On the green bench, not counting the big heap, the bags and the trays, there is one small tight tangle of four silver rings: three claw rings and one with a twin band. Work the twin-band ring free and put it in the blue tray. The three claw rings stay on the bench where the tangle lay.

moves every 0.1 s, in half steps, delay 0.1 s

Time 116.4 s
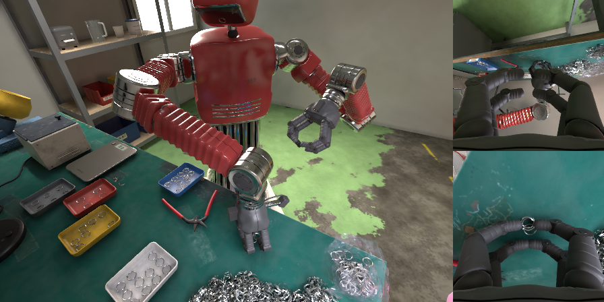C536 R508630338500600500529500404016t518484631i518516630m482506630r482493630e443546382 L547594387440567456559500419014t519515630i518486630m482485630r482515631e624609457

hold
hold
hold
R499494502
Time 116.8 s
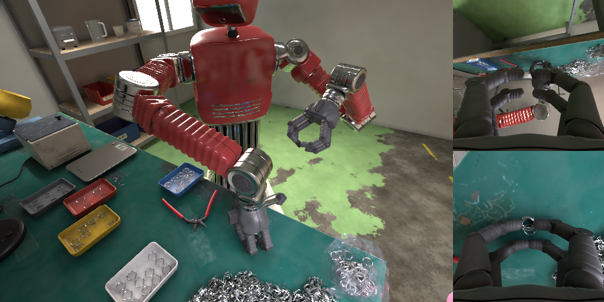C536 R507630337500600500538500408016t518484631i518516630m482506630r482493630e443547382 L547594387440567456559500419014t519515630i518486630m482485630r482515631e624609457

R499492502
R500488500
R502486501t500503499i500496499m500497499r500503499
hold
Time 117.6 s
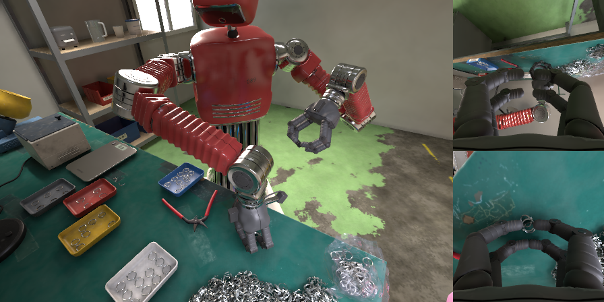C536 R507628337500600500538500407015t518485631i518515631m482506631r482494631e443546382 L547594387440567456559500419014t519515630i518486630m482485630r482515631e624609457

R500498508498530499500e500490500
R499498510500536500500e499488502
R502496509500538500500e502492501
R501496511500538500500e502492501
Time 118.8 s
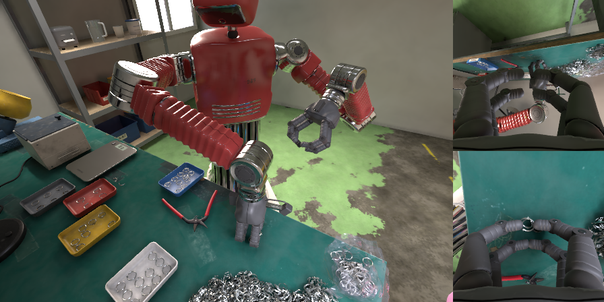C536 R509629342500600500466500406015t518485631i518515631m482506631r482494631e443541382 L547594387440567456559500419014t519515630i518486630m482485630r482515631e624610457

R506496500500538500500
R506496502500538500500e514490502
R504498501500538500500
R506496500498538499500
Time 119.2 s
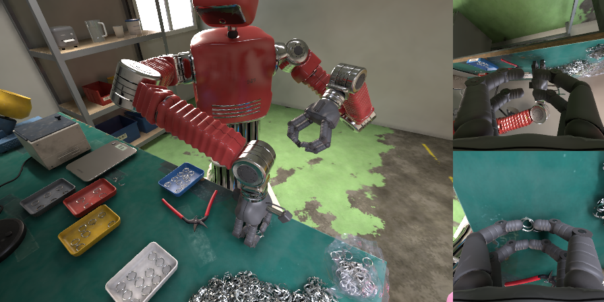C536 R510629342500600500440500420015t518485631i518515631m482506631r482494631e445540383 L547594387440567456559500419014t519515630i518486630m482485630r482515631e624610457

R506498500500540500500
R508496500500540500500
R508496500500538500500
R506496500500538500500
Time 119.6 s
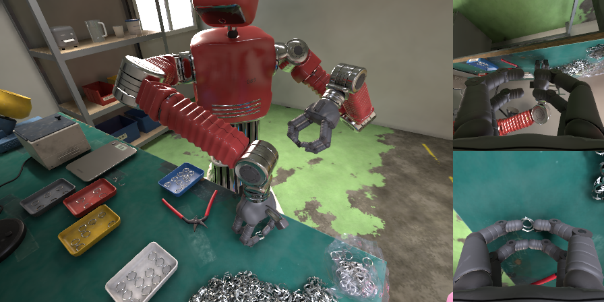C536 R511629342500600500419500441015t518485631i518515631m482506631r482494631e447539383 L547594387440567456559500419014t519515630i518486630m482485630r482515631e624610457

R506498500499538502500
R508498500499538502500
R509496498498540499500
R507496496498540499500
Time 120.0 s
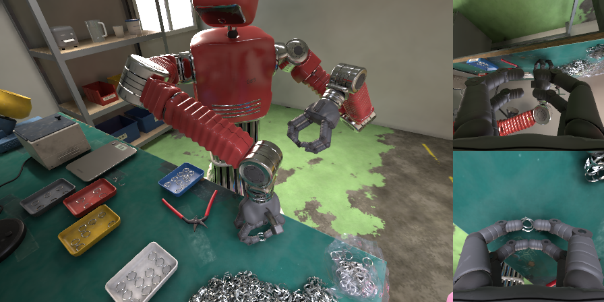C536 R513629341499600500406500466015t518485631i518515631m482506631r482494631e450539383 L547594387440567456559500419014t519515630i518486630m482485630r482515631e624610457

R509496496500538500500
R511496499500538500500
R509496498500540500500
R507496496500538500500
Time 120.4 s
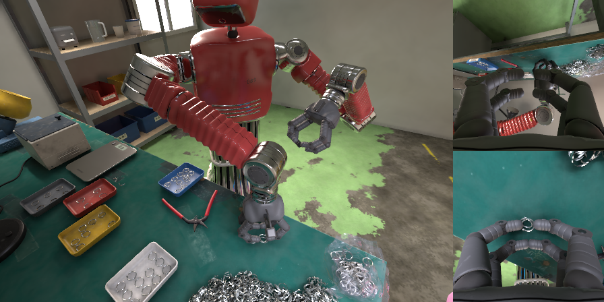C536 R515629340500600500400500495015t518485631i518515631m482506631r482494631e452539383 L547594387440567456559500419014t519515630i518486630m482485630r482515631e624610457

R507498496500538500500e506510500
R508498494500538500500
R507496496498536499500
R505496497498524499500
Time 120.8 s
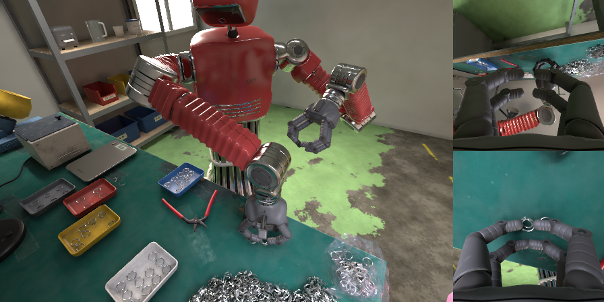C536 R517629339500600500403500524015t518485631i518515631m482506631r482494631e454540383 L547594387440567456559500419014t519515630i518486630m482485630r482515631e624610457

hold
hold
hold
hold
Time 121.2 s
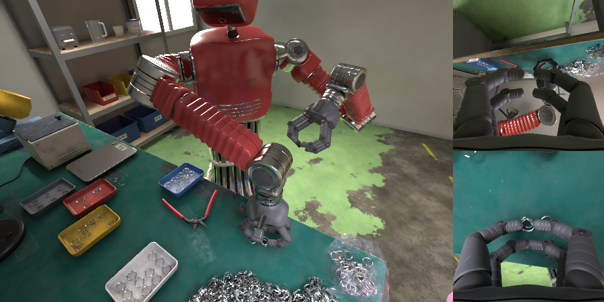C536 R517629338500600500406500534015t518485631i518515631m482506631r482494631e455540384 L547594387440567456559500419014t519515630i518486630m482485630r482515631e624610457

hold
hold
R496496507500502500500
R491496512500504500500
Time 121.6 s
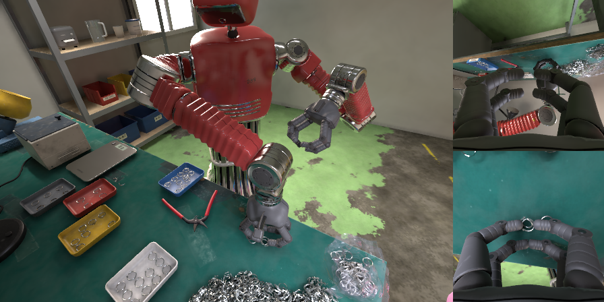C536 R517629338500600500406500534015t518485631i518515631m482506631r482494631e455540384 L547594387440567456559500419014t519515630i518486630m482485630r482515631e624610457

R488496513500504500500
R490496514
R493498513
R494498513500496500500
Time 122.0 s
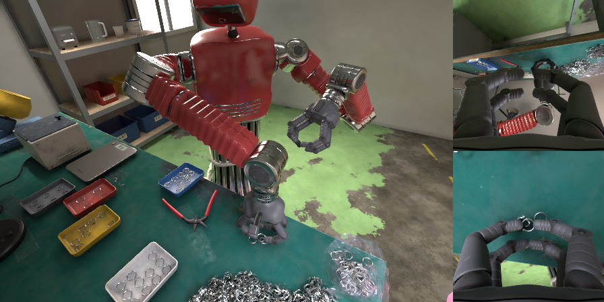C536 R515629341500600500407500536015t518485631i518515631m482506631r482494631e452538384 L547594387440567456559500419014t519515630i518486630m482485630r482515631e624610457

R494498513500492500500
R496498514500490500500
R496498514500492500500
R496498514500492500500
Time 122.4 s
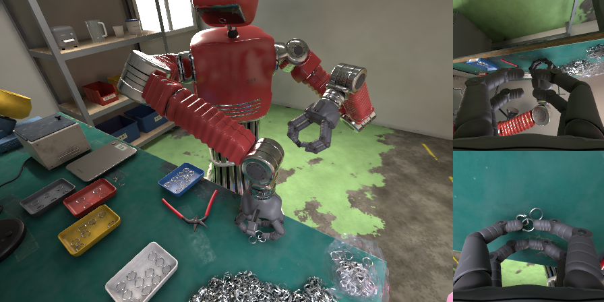C536 R514629343500600500405500532015t518485631i518515631m482506631r482494631e450537384 L547594387440567456559500419014t519515630i518486630m482485630r482515631e624610457

R496500514500492500500
R497500512500492500500
R498498508
hold
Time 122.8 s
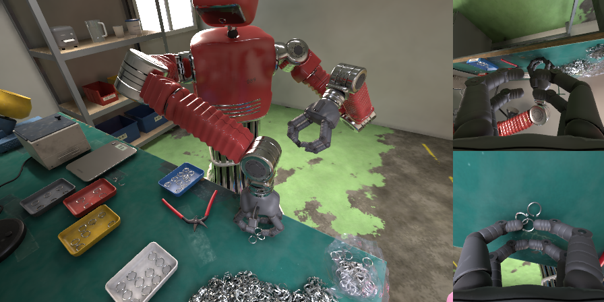C536 R514629346500600500403500526015t518485631i518515631m482506631r482494631e449536384 L547594387440567456559500419014t519515630i518486630m482485630r482515631e624610457

hold
hold
R496496501500492500500
R492496500500486500500
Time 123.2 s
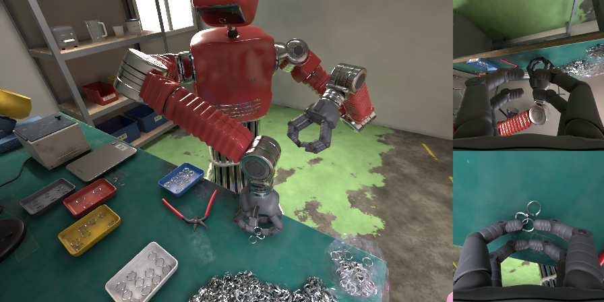C536 R514629346500600500403500525015t518485631i518515631m482506631r482494631e449536384 L547594387440567456559500419014t519515630i518486630m482485630r482515631e624610457

R487498501500488500500
R489498503500494500500
R489498503
R489496503500498500500
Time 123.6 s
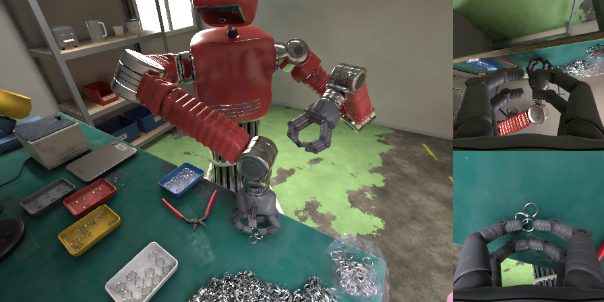C536 R511629346500600500402500518015t518485631i518515631m482506631r482494631e447536384 L547594387440567456559500419014t519515630i518486630m482485630r482515631e624610457

R491498502
hold
hold
hold
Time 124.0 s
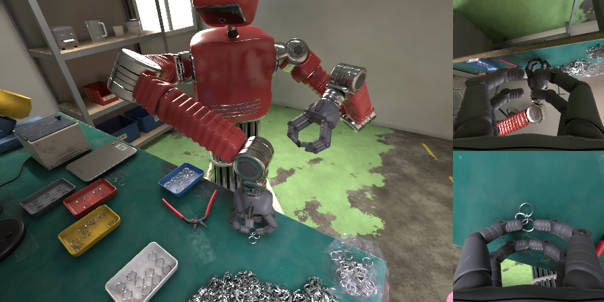C536 R510630346500600500401500517015t518485631i518515631m482506631r482494631e445536383 L547594387440567456559500419014t519515630i518486630m482485630r482515631e624610457

hold
R499498502t500501499i500498499m500498499r500502499
Rt500499500i500499500m500499500r500501500
Ri500501500m500501500r500499500
R499498502t500499500
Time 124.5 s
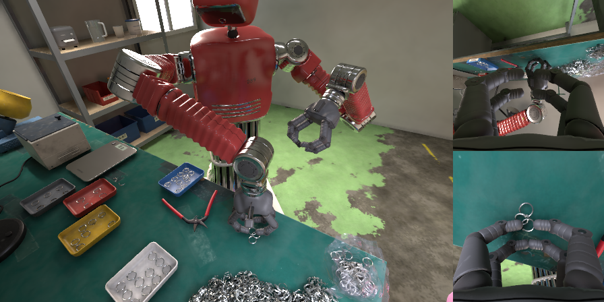C536 R510630346500600500401500517015t518484631i518515631m482506631r482493631e445536383 L547594387440567456559500419014t519515630i518486630m482485630r482515631e624610457

Rt500499500i500502500m500502500r500498500
Rt500497500i500505500m500508500r500492500
Rt500494500i500508500m500512500r500488500
Rt500492501i500508500m500512500r500488500
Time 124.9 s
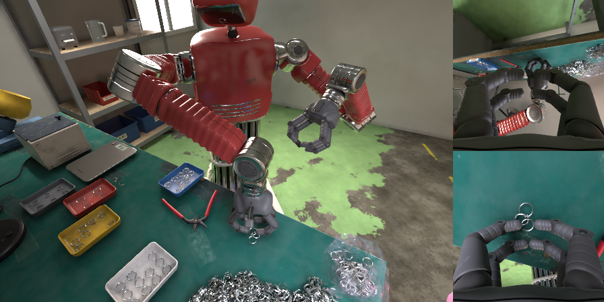C536 R510630347500600500401500517018t518483631i518517631m482509631r482491631e445536383 L547594387440567456559500419014t519515630i518486630m482485630r482515631e624610457

Rt500495500i500504500
Ri500501500
Ri500498500
hold
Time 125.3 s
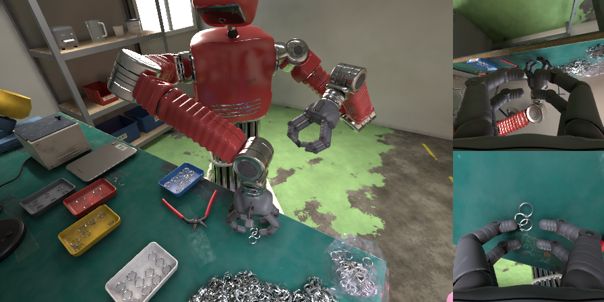C536 R510630347500600500401500517032t518476631i518524631m482521631r482479631e445536383 L547594387440567456559500419014t519515630i518486630m482485630r482515631e624610457

Rt500501500
hold
hold
Rt500502500
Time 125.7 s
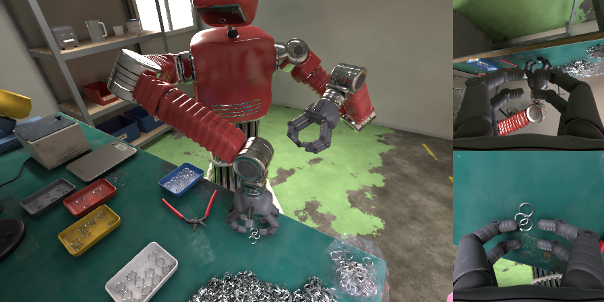C536 R510630347500600500401500517029t518477631i518522631m482521631r482479631e445536383 L547594387440567456559500419014t519515630i518486630m482485630r482515631e624610457

hold
hold
hold
hold
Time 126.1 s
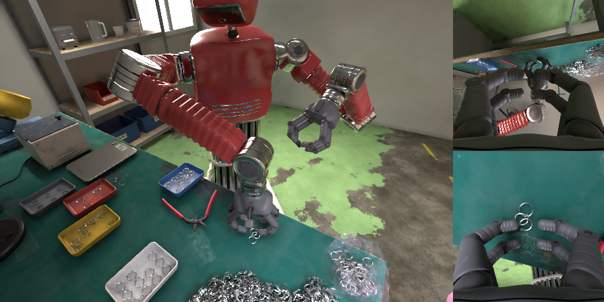C536 R510630347500600500401500517028t518478631i518522631m482521631r482479631e445536383 L547594387440567456559500419014t519515630i518486630m482485630r482515631e624610457

hold
hold
hold
hold
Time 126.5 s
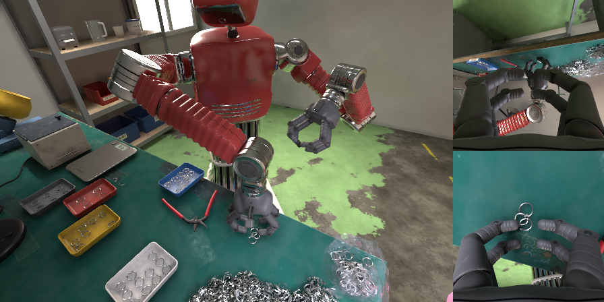C536 R510630347500600500401500517027t518478631i518522631m482521631r482479631e445536383 L547594387440567456559500419014t519515630i518486630m482485630r482515631e624610457

hold
hold
hold
hold
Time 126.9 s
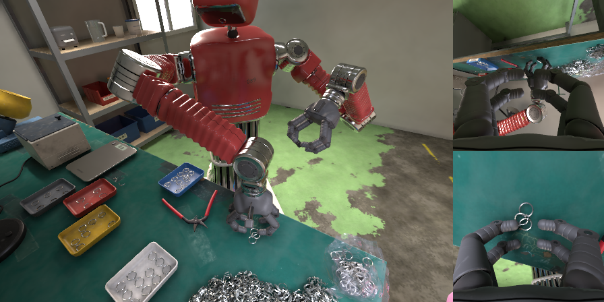C536 R510630347500600500401500517027t518478631i518522631m482521631r482479631e445536383 L547594387440567456559500419014t519515630i518486630m482485630r482515631e624610457

hold
hold
hold
hold
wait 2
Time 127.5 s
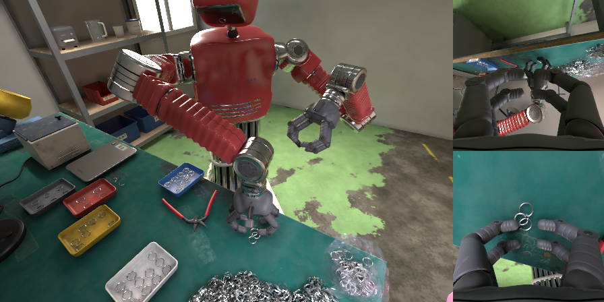C536 R510630347500600500401500517027t518478631i518522631m482521631r482479631e445536383 L547594387440567456559500419014t519515630i518486630m482485630r482515631e624610457

hold
R499488502t500499500i500501500m500501500r500499500
R499476502498498499500t500496500i500504500m500505500r500495500
R498464499486492498500t500492500i500508500m500508500r500492500
